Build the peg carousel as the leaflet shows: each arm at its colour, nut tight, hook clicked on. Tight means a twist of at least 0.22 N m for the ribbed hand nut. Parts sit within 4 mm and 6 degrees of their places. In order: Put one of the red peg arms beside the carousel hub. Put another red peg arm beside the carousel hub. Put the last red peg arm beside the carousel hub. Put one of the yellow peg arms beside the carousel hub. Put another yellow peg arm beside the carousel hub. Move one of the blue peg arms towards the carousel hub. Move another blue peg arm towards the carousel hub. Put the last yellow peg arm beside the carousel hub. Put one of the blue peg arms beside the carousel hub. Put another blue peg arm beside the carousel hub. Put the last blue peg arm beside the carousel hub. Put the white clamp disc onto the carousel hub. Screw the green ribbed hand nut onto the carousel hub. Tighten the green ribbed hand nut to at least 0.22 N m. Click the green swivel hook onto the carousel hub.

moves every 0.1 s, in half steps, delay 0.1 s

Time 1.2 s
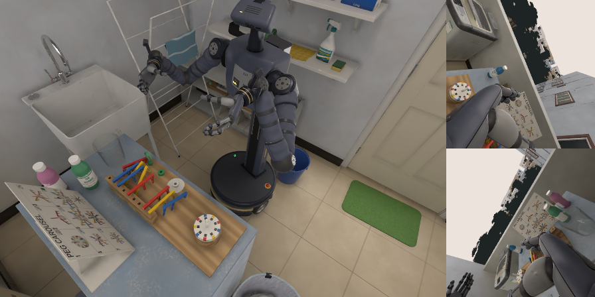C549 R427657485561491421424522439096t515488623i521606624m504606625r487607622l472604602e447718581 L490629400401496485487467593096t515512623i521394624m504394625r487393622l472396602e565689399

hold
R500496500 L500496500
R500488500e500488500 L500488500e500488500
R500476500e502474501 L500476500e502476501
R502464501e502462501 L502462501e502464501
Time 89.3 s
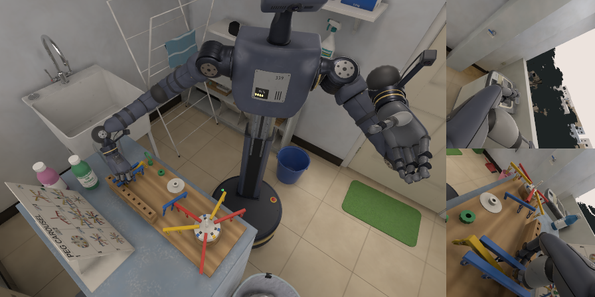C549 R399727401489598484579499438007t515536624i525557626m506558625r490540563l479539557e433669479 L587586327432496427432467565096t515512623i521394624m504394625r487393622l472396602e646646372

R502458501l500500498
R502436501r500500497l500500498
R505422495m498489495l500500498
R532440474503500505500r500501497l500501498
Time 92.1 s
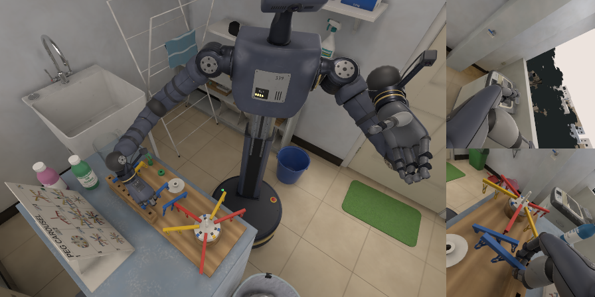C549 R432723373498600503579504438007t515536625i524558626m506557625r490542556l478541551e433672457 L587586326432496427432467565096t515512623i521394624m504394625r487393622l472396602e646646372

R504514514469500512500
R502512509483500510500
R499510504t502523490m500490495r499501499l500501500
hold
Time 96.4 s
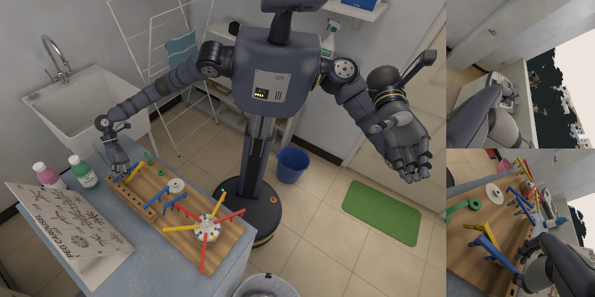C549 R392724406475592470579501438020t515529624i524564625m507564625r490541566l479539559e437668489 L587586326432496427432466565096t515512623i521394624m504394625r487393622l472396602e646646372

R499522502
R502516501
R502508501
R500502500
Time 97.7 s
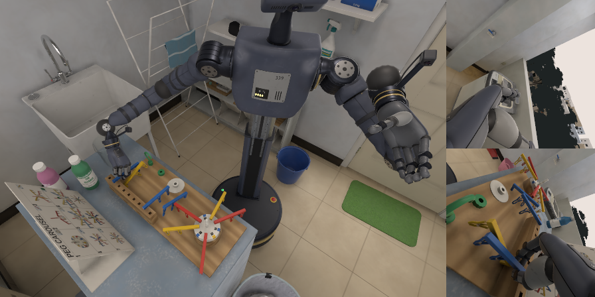C549 R393729406475592471579502439009t515533625i524558626m507558626r490541566l479539559e437669487 L587586326432496427432467565096t515512623i521394624m504394625r487393622l472396602e646646372

R498494499503500497500t502518493i498494497m499493496r500500497l500500498
R498488499503500497500t503525490i498491496m500489495l501500497
R500476500503500497500t502522491i498490496r500500497
R502460501t502521492m499489495r500500497l501501497
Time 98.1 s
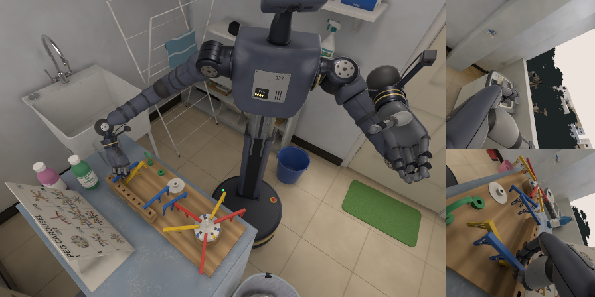C549 R392727406477593472579501439007t515536624i523558625m507558625r490540564l479539557e436668486 L587586326432496427432467565096t515512623i521394624m504394625r487393622l472396602e646646372

R500440500
R505426497502500501500r500500497l500500498
R530438475509502507500l500500498
R556460451516502511500r500501497l500501498
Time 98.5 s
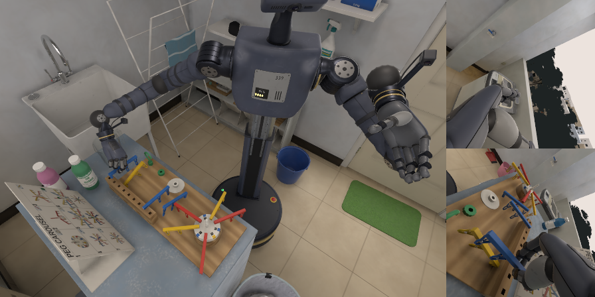C549 R393714406477594474579503439007t515536624i523558625m506557625r490540560l479540554e434664489 L587586327432496427432467565096t515512623i521394624m504394625r487393622l472396602e646646372

R571482439515500506500
R575494436511496499500
R573508436515496492500r500501498l500501498
R568516438522498488500
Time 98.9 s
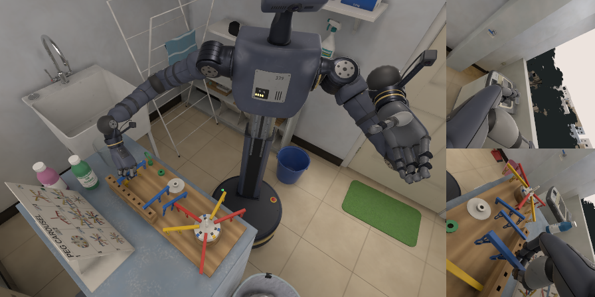C549 R408711393474595484579512440007t515536624i523558625m506557625r490541558l479541552e430662486 L587587326432496427432466565096t515512623i521394624m504394625r487393622l472396602e646646372

R554528451524500490500
R537538465520502495500t501521492m500490495r500501499
R520534483511500497500
R507520496
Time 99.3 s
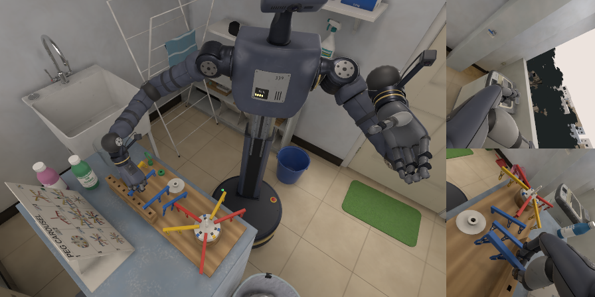C549 R419717384479598500580517442007t515536624i523558625m506557625r490542556l478542551e426662472 L587587326432497427432466565096t515512623i521394624m504394625r487393622l472396602e646646372

R501508502
hold
hold
hold
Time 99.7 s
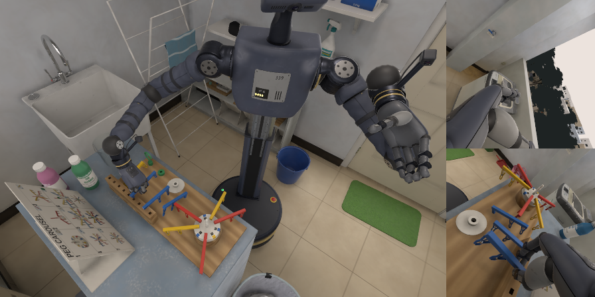C549 R419719384480598500580516443007t515536624i523558625m507557625r490543556l478542551e427663470 L587586327432496427432467565096t515512623i521394624m504394625r487393622l472396602e646646372

R501510498498498499500
R501516498499494498500
R500514500
R501508498
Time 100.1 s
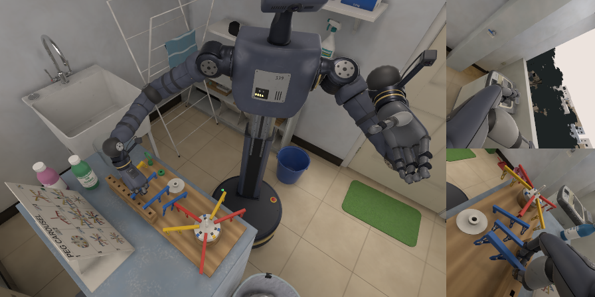C549 R419721384481598499582515445007t515536624i523558625m507557625r490543556l478542551e427664470 L587586326432496427432466565096t515512623i521394624m504394625r487393622l472396602e646646372

R504504495
R504500495499500498500
R499498498494502492500
R496500501489504488500
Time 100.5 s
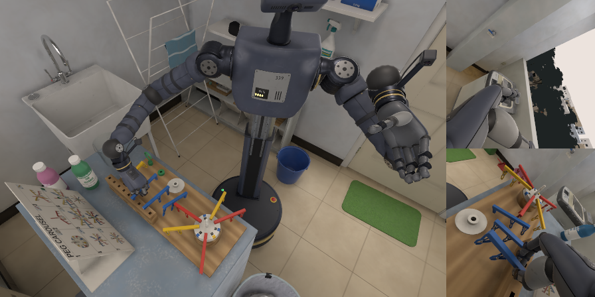C549 R420722383483598498582514444007t515536624i523558625m507557625r490543556l478542551e428665469 L587586326432496427432467565096t515512623i521394624m504394625r487393622l472396602e646646372

R496504507478504490500
R499510512468504495500
R502514515465502505500
R502514513469500512500
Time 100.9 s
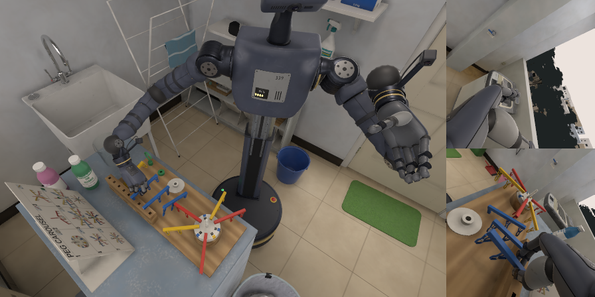C549 R419723384487597481581499441007t516536624i523558625m507557625r490543556l478542551e431668475 L587586327432496427432467565096t515512623i521394624m504394625r487393622l472396602e646646372

R502512509483500510500
R499510504
hold
hold
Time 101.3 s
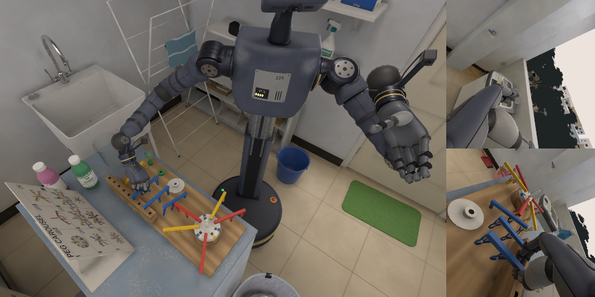C549 R419726385482594471581497441007t515536624i523558625m507557625r490543556l478542551e436671482 L587586327432496427432466565096t515512623i521394624m504394625r487393622l472396602e646646372

hold
R500500500
R500502500
R500508500
R500514500
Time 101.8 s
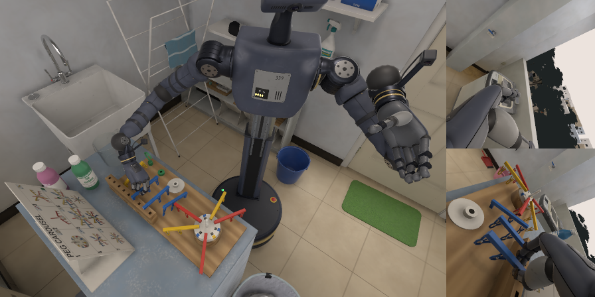C549 R419726385482594471581497441007t515536624i523558625m507557625r490543556l478542551e436671482 L587586327432496427432467565096t515512623i521394624m504394625r487393622l472396602e646646372

R500516500
R500516500498498499500
hold
R500504500
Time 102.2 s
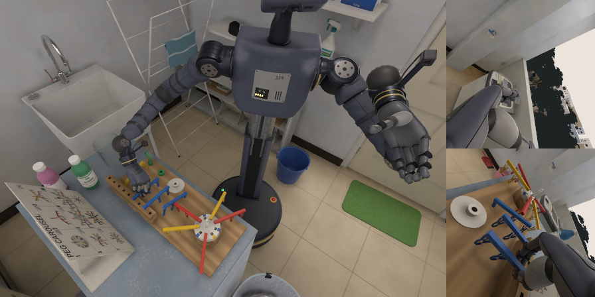C549 R419729385483594470581496442007t515536624i523558625m507557625r490543556l478542551e438672482 L587586327432496427432467565096t515512623i521394624m504394625r487393622l472396602e646646372

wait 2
Rt500515495i499492497m499493497
Rt500505498i500497499m500497499
R498502499502500501500t500499500i500501500m500501500
R498500499502500499500t500498500i500502500m500502500
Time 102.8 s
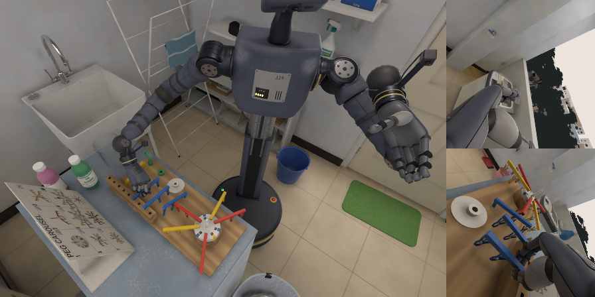C549 R419729385483594470581496442008t515535624i524558625m507557625r490543556l478542551e438672482 L587586327432496427432467565096t515512623i521394624m504394625r487393622l472396602e646646372

R498498499t500497500i499503500m500503500
R500494500t500496500i500504500m500504500
R500478500i500504500m500504500r500500503l500499504
R497462503502500501500m500503500r500499504l500499503
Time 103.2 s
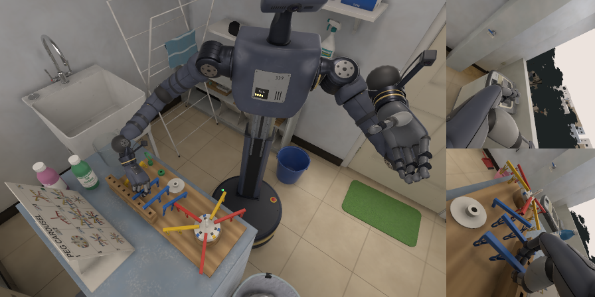C549 R419728385483594471581496442016t515531624i523562625m507562625r490543556l478542551e437672481 L587586326432496427432467565096t515512623i521394624m504394625r487393622l472396602e646646372

R479460521510504501500m500502500r500498507l501498505
R461468543517504499500r500499504l500500503
R444480557522504496500r500501503l500500503
R439490561524504490500r500500502l500500502
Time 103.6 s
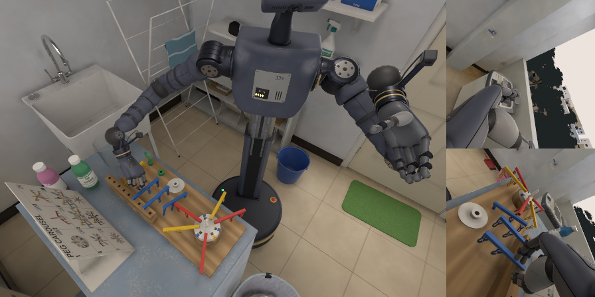C549 R413721392483596479580501440019t515530624i523564625m507564625r490541563l478540556e433666484 L587586326432496427432466565096t515512623i521394624m504394625r487393622l472396602e646646372

R442498556525502484500
R449502548524500480500l500500501
R458510538522502481500r500499502l500500501
R466514530519502485500
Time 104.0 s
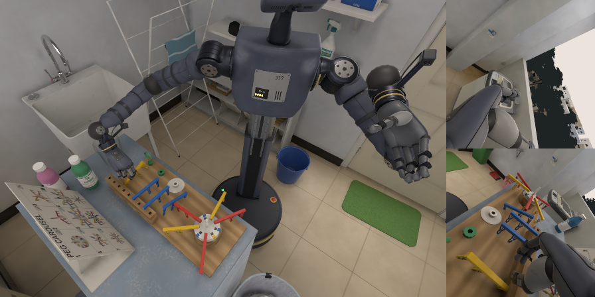C549 R401721405497600498579502439019t515530624i523564625m507564625r490541565l478540558e426659480 L587586327432496427432467565096t515512623i521394624m504394625r487393622l472396602e646646372

R482510518513500491500
Rl501499501
hold
hold
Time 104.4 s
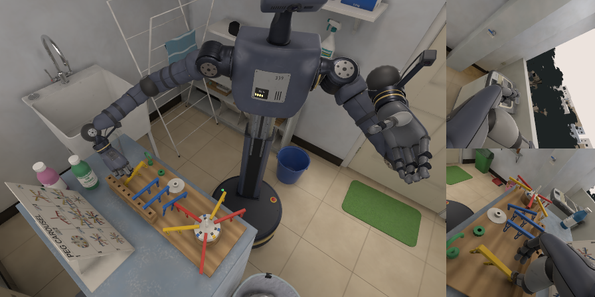C549 R399722407501600504579502439019t515530624i523564625m507564625r490540566l479539559e425658476 L587586326432496427432467565096t515512623i521394624m504394625r487393622l472396602e646646372

R500500500
R500504500
R499524502500502500500
R499546502
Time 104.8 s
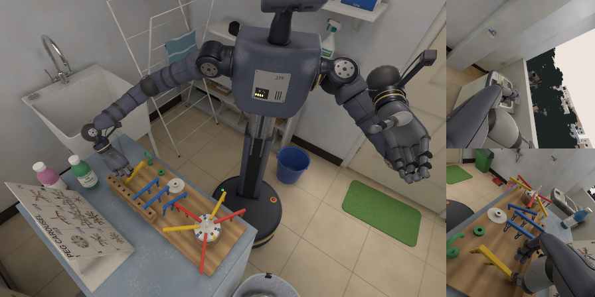C549 R399724408501600504579502439019t515530624i523564625m507564625r490540566l479539559e425659476 L587586326432496427432467565096t515512623i521394624m504394625r487393622l472396602e646646372

R499552502
R500544500500500500500
R500534500
R500528500
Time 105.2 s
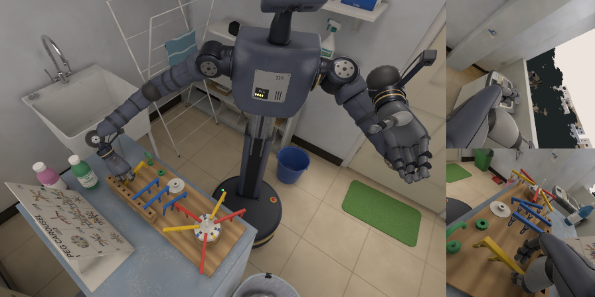C549 R399733408501600504579502438019t515530624i523564625m507564625r490540566l479539559e427663473 L587586327432496427432467565096t515512623i521394624m504394625r487393622l472396602e646646372

R501514498
hold
R500500500
hold
Rt500503500i500496500m500496500
Rt500504500i500495500m500495500
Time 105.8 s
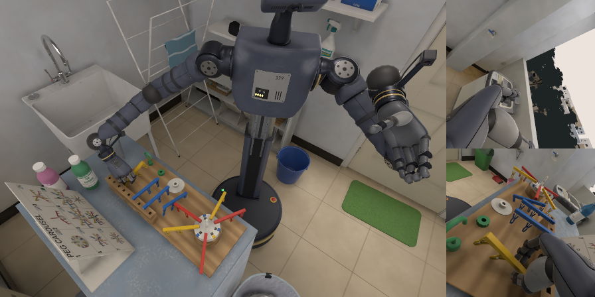C549 R399736408501600504579502438019t515530624i523564625m507564625r490540566l479539559e428664471 L587586327432496427432467565096t515512623i521394624m504394625r487393622l472396602e646646372

R500500500502500499500i500495500m500495500
Rt500503500i500494500m500495500
Rt500503500i500495500m500495500
Rt500499500i500499500m500499500
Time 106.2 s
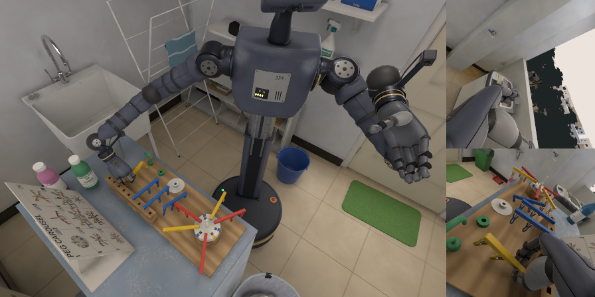C549 R399736408501600505579502438011t515533624i523558626m507559625r490540566l479539559e428664471 L587586327432496427432467565096t515512623i521394624m504394625r487393622l472396602e646646372

Rt500508497i499496498m499497498r500500499l500500499
R500496500t501518494i499493497m499494497r500500497l500500498
R500490500498500501500t502523491i498490495m499491495l501500497
R500474500r500500497
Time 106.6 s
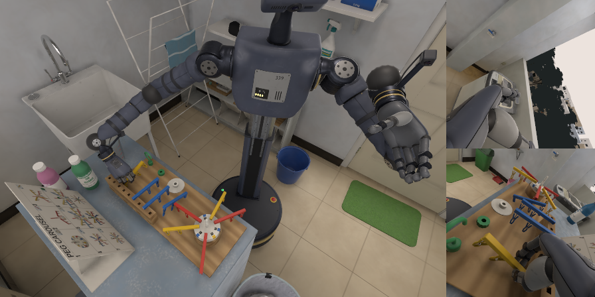C549 R399736408501600505579502438008t515534624i523557625m506557625r490540565l479539558e428664471 L587586327432496427432467565096t515512623i521394624m504394625r487393622l472396602e646646372

R502458501t502521492i498488496m499490495r500500497l501501497e488476519
R500432500r500500497
R502416499500502500500r500500497l500500498
R518416487497510503500r500500497l500500498
